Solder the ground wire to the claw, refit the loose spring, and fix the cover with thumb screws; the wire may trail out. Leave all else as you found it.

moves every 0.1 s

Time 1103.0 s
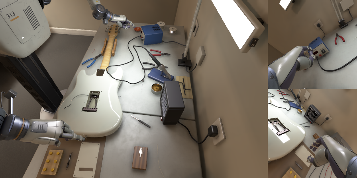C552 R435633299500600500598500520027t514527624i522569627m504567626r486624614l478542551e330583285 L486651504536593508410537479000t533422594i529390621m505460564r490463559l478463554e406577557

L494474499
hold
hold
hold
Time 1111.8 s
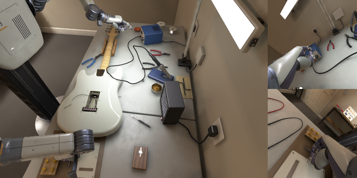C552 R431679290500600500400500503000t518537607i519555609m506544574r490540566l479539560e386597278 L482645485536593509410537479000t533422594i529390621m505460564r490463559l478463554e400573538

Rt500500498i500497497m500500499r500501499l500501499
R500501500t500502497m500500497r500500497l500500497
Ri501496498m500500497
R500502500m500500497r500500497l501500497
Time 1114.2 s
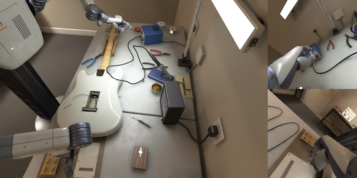C552 R431666292500600500400500503000t518535606i519553607m506545564r490541557l478541552e384592275 L482645485536593509410537479000t533422594i529390621m505460564r490463559l478463554e400573538

R505454526502501500500e508472501
R508469538503501501500e515479507
R511484548504502501500e522490513
R513496555505501500500
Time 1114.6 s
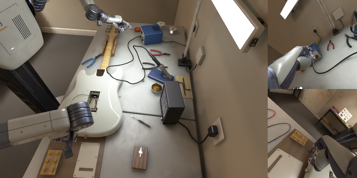C552 R434653305500600503400500504000t518535606i519553607m506545564r490541557l478541552e388584277 L482645485536593509410537479000t533422594i529390621m505460564r490463559l478463554e400574538

R513499556506502500500
R513501556506502500500
R512501556506502500500
R513500556506501500500e525506523
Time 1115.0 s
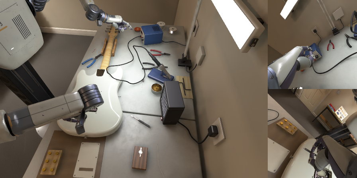C552 R439653326500600510400500506000t518535606i519553607m506545564r490541557l478541552e397587284 L482645485536593509410537479000t533422594i529390621m505460564r490463559l478463554e400573538

R513500555506501500500e524506524
R513500554505502500500e523505525
R512501553505502500500e522507526
R510505544504501499500e518507523
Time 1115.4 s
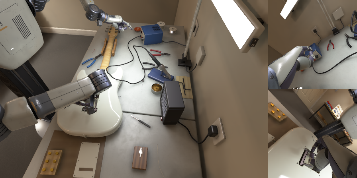C552 R444653347501599516400499508000t518535606i519553607m506545564r490541557l478541552e407589294 L482645485536593509410537479000t533422594i529390621m505460564r490463559l478463554e400574538

R507510533504501499500
R504516518
R502519508
R501520502
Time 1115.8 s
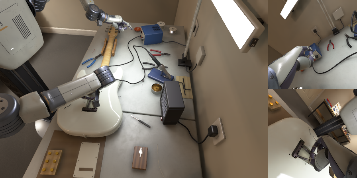C552 R446658356501598519400500509000t518535606i519553607m506545564r490541557l478541552e410593299 L482645485536593509410537479000t533422594i529390621m505460564r490463559l478463554e400573538

R500519501
R500512500
hold
hold
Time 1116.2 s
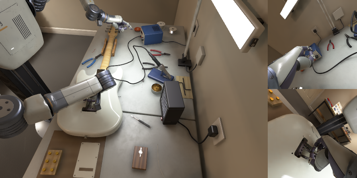C552 R446663356501598519400500509000t518535606i519553607m506545564r490541557l478541552e410596300 L482645485536593509410537479000t533422594i529390621m505460564r490463559l478463554e400573538

R500500500
R500500500
hold
hold
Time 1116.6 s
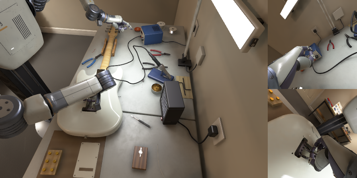C552 R446663356502598519400500509000t518535606i519553607m506545564r490541557l478541552e410596300 L482645485536593509410537479000t533422594i529390621m505460564r490463559l478463554e400573538

R501501500
R502503501499500500500
R501505502497500500500
R501505501495500500500t500505498i500497499r500501500
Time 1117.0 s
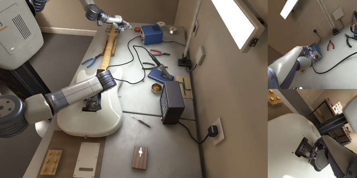C552 R447664356502598518400500509000t518535606i519553607m506545564r490541557l478541552e411597301 L482645485536593509410537479000t533422594i529390621m505460564r490463559l478463554e400573538

R500505501495500501500
R500504501495500501500
hold
R500501500
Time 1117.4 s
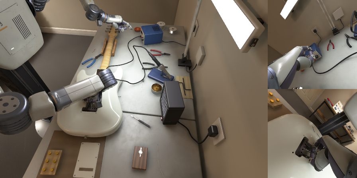C552 R446665356500599512400499509000t517536606i519553608m506545564r490542557l478541552e412597303 L482645485536593509410537479000t533422594i529390621m505460564r490463559l478463554e400573538

hold
hold
R500500500500501500500
hold
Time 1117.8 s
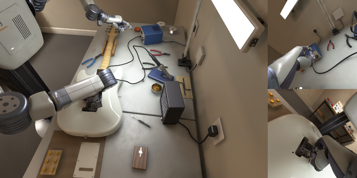C552 R447665356501599512400499509000t517536606i519553608m506545564r490542558l478541552e412597303 L482645485536593509410537479000t533422594i529390621m505460564r490463559l478463554e400573538

hold
R500500500500501500500t501503499
Rt500501500i500499500
Rt500499500i500501500
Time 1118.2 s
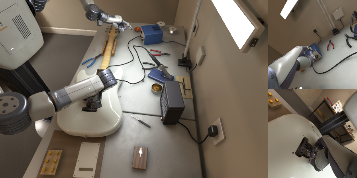C552 R447665356501599512401499511000t517535606i519553608m506545564r490542558l478541552e412597303 L482645485536593509410537479000t533422594i529390621m505460564r490463559l478463554e400573538

Rt500497500i500504500
Rt500495501i499505500
Rt500498500i499507500m500500502r500500501l500499501
hold
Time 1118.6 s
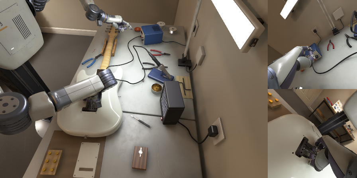C552 R447665356501599512401499511005t517532607i518558608m506545565r490542558l478541552e412597303 L482645485536593509410537479000t533422594i529390621m505460564r490463559l478463554e400573538

Rm500499504r500500502l501498502
Rt500501500m500499505l501498503
Rm500499505r500500502
Rm500500502r500500502
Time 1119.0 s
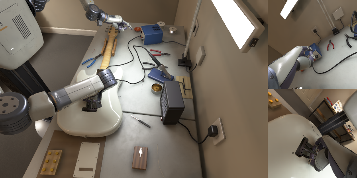C552 R447665356501599512401499511004t517533606i518561608m506543570r490542560l479539555e412597303 L482645485536593509410537479000t533422594i529390621m505460564r490463559l478463554e400573538

Rm500500501r500500502l500500501
Ri500499500
R500495500r500499501l500501501e502493500
R501489501499500501500r500499501
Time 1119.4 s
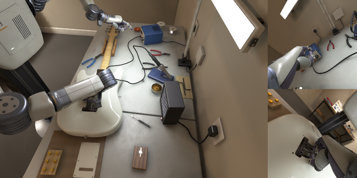C552 R446665356501599512401499511004t517533606i518561608m506543571r490542562l478539556e412596303 L482645485536593509410537479000t533422594i529390621m505460564r490463559l478463554e400574538

R503482503496498505500m500500501r500499501l500500501
R504480506494497510500m500500502r500500502l500500502
R506479508493497513500m500500502r500500502
R506481508493497513500m500500502r500500502l501500502
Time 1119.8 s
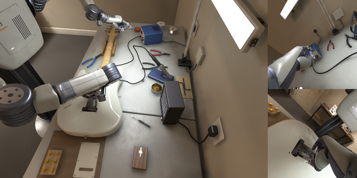C552 R448658358490599506401490509004t517533606i518561608m506543572r490541564l478539558e417593309 L482645485536593509410537479000t533422594i529390621m505460564r490463559l478463554e400574538

R504488505495498509500
Rr500499501
hold
hold
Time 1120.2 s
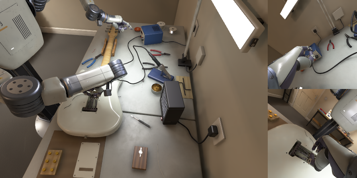C552 R448655359482598502402482507003t517533606i518561608m506543573r490540566l479539559e419593315 L482645485536593509410537479000t533422594i529390621m505460564r490463559l478463554e400574538

hold
Rt504501501i500503502m500500502
Rt524513502i498520509m499500514r500500505l500500501
Rt541529495i501554507m497528545r498509535l500500514
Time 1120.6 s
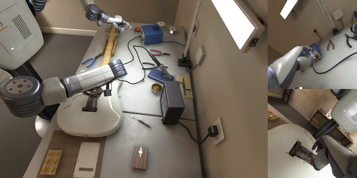C552 R448655359482598502402482507004t525536608i517567612m506542578r490540567l479539560e419593314 L482645485536593509410537479000t533422594i529390621m505460564r490463559l478463554e400574538

Rt541544482i507570490m497581544r494551554l492521540
Rt521551470i507552483m499601513r492595530l483564536
Rt498544470i507524486m501574485r494587499l479577511
Rt492526480i504509493r499547482l488555489
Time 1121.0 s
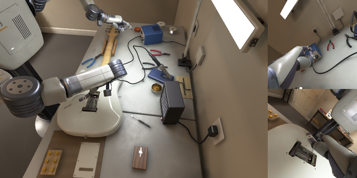C552 R448655359482598502402482507031t566592581i524637603m504641613r482626614l462597603e419593314 L482645485536593509410537479000t533422594i529390621m505460564r490463559l478463554e400574538

Rt495510490i501500500m500506495r501513490l497519489
Rt499493505i495478517m499479513r501494504
Rt494478514i491446527m499431515r502455516l502483509
Rt482464515i494423520m501405481r505414496l511442507
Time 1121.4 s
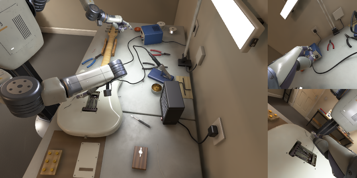C552 R448655359482598502402482507007t558593582i520615619m503617624r483622615l460611595e419593314 L482645485536593509410537479000t533422594i529390621m505460564r490463559l478463554e400574538

Rt470457503i498434505m503427453r507418458l517427478
Rt471465494i500463497m502469456r505454451l514448461
Rt480477493l509483464
Ri500495499m500499494
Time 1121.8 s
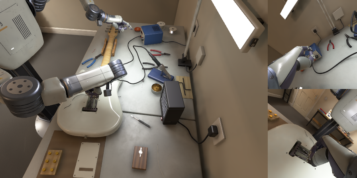C552 R448655359482598502402482507000t525548582i517551625m506544577r490540572l477539565e419593314 L482645485536593509410537479000t533422594i529390621m505460564r490463559l478463554e400574538

Rt496496498i500496499r500500494
R500503500i500498499l500500498
R499508499m500500499
R499513499
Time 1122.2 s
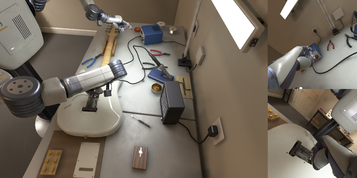C552 R448656359482598502402482507000t521544580i517546624m506543575r490540566l478539560e419593315 L482645485536593509410537479000t533422594i529390621m505460564r490463559l478463554e400574538

R499514499
R499511500i500502501
hold
R500502501
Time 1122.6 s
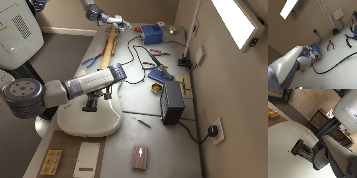C552 R448660358482598502402482507000t521544580i518547624m506543574r490540566l478539560e419596315 L482645485536593509410537479000t533422594i529390621m505460564r490463559l478463554e400574538

hold
hold
hold
R500501500
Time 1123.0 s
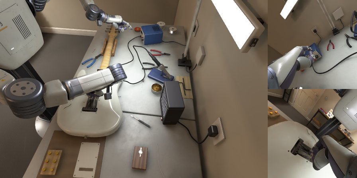C552 R448660359482598502402482507000t521544580i518548625m506543574r490540566l478539560e419596315 L482645485536593509410537479000t533422594i529390621m505460564r490463559l478463554e400574538

R499502500
R499504500
R500504500
R500504500
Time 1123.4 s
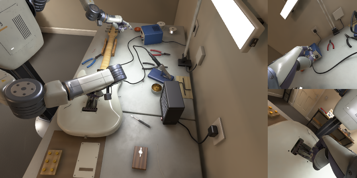C552 R448661359482598502402482507000t521544580i518548625m506543574r490540566l478539560e419596315 L482645485536593509410537479000t533422594i529390621m505460564r490463559l478463554e400574538

R500504500
R500504500
R500500500
Ri499501500
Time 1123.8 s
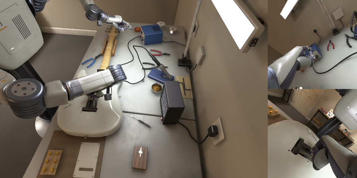C552 R448662359482598502402482507000t521544580i518547624m506543574r490540566l478539560e419597316 L482645485536593509410537479000t533422594i529390621m505460564r490463559l478463554e400573538

hold
hold
Ri499502501
hold
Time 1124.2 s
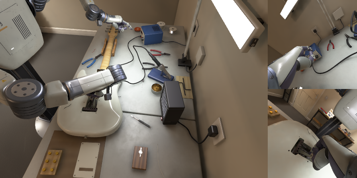C552 R448661359482598502402482507000t521544580i517547624m506543574r490540566l478539560e419597315 L482645485536593509410537479000t533422594i529390621m505460564r490463559l478463554e400574538

hold
R501502500i499502501
R500504500i499501500
R500506500
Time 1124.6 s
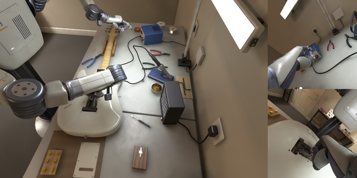C552 R448662359482598502402482507000t521544580i517547624m506543574r490540566l478539560e419597316 L482645485536593509410537479000t533422594i529390621m505460564r490463559l478463554e400574538

R500507500i499502501
R501509500
R501511500
R500512500
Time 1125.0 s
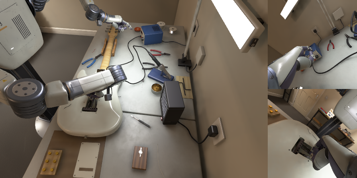C552 R448662359482598502402482507000t521544580i517548624m506543574r490540566l478539560e419597316 L482645485536593509410537479000t533422594i529390621m505460564r490463559l478463554e400573538

R500513499
R500515499
R501515499
R501516499499500499500i499501500
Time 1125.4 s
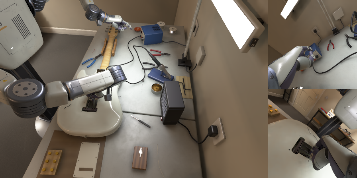C552 R447663359482598501402482507000t521544580i517550625m506543574r490540566l478539560e419598316 L481645485537593509410538479000t533422594i529390621m505460564r490463559l478463554e400574538

R501518499
R502520499i499502501
R502522499i499504501
R502502499500500500500i499503501
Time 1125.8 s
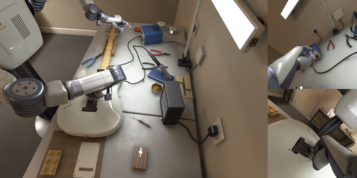C552 R448663359483599500402483507000t521544580i517551625m506543574r490540566l478539560e419598317 L481645485537593508410538479000t533422594i529390621m505460564r490463559l478463554e400574538

hold
Ri500497499
Ri501494498
Ri501492497
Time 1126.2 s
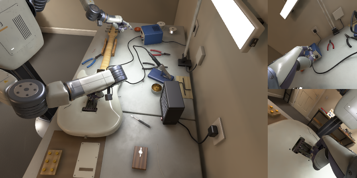C552 R448663359483598500402483507000t521544580i517552626m506543574r490540566l478539560e419598316 L482645485536593509410537479000t533422594i529390621m505460564r490463559l478463554e400574538

Ri501491497
R501503499
R501499499501500500500i501492497
R501496499i501495498
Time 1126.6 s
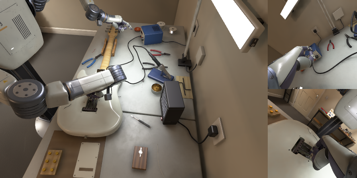C552 R447663359483598501402483507000t521544580i517548625m506543574r490540566l478539560e419598316 L482645485536593509410537479000t533422594i529390621m505460564r490463559l478463554e400574538

R502492498i501495498
R501488499i500497499
R501483500i500499500e501485497
R501481500501500500500i500502501e503480498
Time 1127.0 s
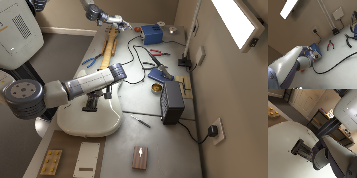C552 R448659359483598501402483507000t521544580i518544623m506543574r490540566l478539560e419596315 L482645485536593509410537479000t533422594i529390621m505460564r490463559l478463554e400573538

R501486500e503482499
Ri499503501
hold
hold
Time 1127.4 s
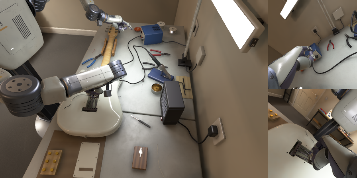C552 R448655359483598502402483507000t521544580i517547624m506543574r490540566l478539560e420591314 L482645485536593509410537479000t533422594i529390621m505460564r490463559l478463554e400573538

hold
R500496491499506500500
R501491480499512499500
R502491462498522498500
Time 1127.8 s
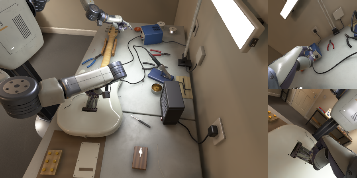C552 R448654356483599502402483514000t521544580i517548624m506543574r490540566l478539560e418591311 L482645485536593508410537479000t533422594i529390621m505460564r490463559l478463554e400573538

R501495449497530497500e473493452
R501498440497536497500e467493448
R502498437497537497500e463493450
R502498439497537497500e461496455
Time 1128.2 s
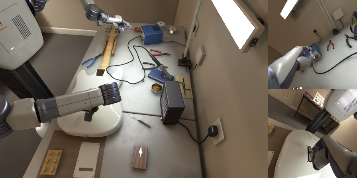C552 R449652336488599505416488552000t521544580i517548624m506543574r490540566l478539560e407588293 L482645485536593509410537479000t533422594i529390621m505460564r490463559l478463554e400573538

R502498438496538497500e458496458
R501498438497537497500e459496463
R501499439497536497500e459496468
R501499439497537497500e461496472
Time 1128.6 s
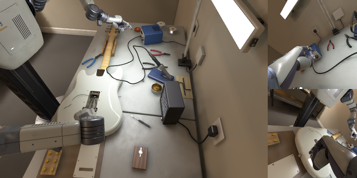C552 R449652313494600505449493586000t521544580i517548624m506543574r490540566l478539560e391587279 L482645485536593509410537479000t533422594i529390621m505460564r490463559l478463554e400573538

R502499440496537498500e464497477
R502502440497535498500e465499481
R501509442497532497500e471501485
R499522448498523498500
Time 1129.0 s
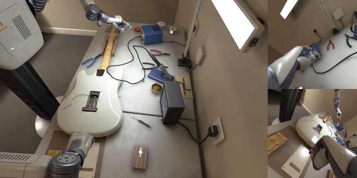C552 R450653290499600502493498600000t521544580i517548624m506543574r490540566l478539560e378586272 L482645485536593509410537479000t533422594i529390621m505460564r490463559l478463554e400574538

R498533456498514499500
R497540468
R498535477
R499521488
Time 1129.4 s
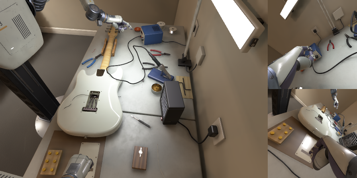C552 R449665276500600501505499600000t521544580i517548624m506543574r490540566l478539560e378592273 L482645485536593509410537479000t533422594i529390621m505460564r490463559l478463554e400573538

hold
hold
hold
hold
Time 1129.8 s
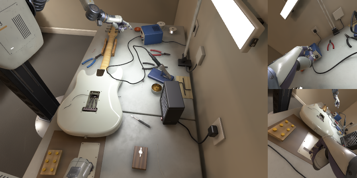C552 R448667275500600501505499600000t521544580i517548624m506543574r490540566l478539560e379594273 L482645485536593509410537479000t533422594i529390621m505460564r490463559l478463554e400573538

Rt500500502i500503501
Rt499498518i498517504
Rt496481538i497538504
Rt495458540i498548499l501500500
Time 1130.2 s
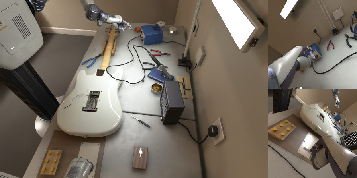C552 R448667275500600501505499600000t520541601i515566628m506543574r490540566l478539560e379594273 L482645485536593509410537479000t533422594i529390621m505460564r490463559l478463554e400573538

Rt496449523i500539495
Rt498465506
Rt499482497
hold
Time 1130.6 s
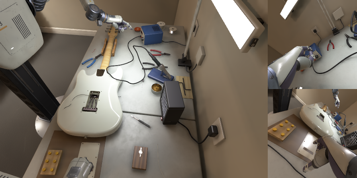C552 R448667275500600501505499600065t515492624i515601625m506543574r490540566l478539560e379594273 L482645485536593509410537479000t533422594i529390621m505460564r490463559l478463554e400573538

hold
Rt500498500
hold
hold
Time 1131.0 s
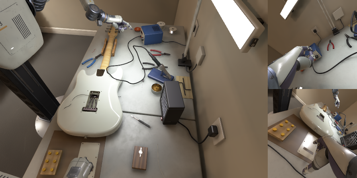C552 R448667275500600501505499600070t515487623i515601625m506543574r490540566l478539560e379594273 L482645485536593509410537479000t533422594i529390621m505460564r490463559l478463554e400573538

hold
hold
hold
hold
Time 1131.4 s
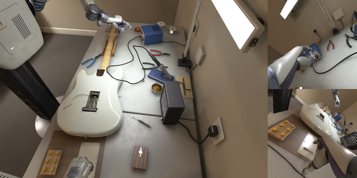C552 R448667275500600501505499600069t515488623i515601625m506543574r490540566l478539560e379594273 L482645485536593509410537479000t533422594i529390621m505460564r490463559l478463554e400573538

hold
hold
hold
hold
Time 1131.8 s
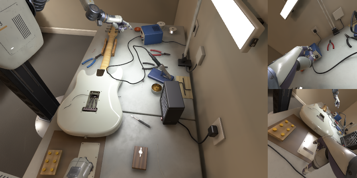C552 R448667275500600501505499600069t515488623i515601625m506543574r490540566l478539560e379594273 L482645485536593509410537479000t533422594i529390621m505460564r490463559l478463554e400573538

hold
hold
hold
hold
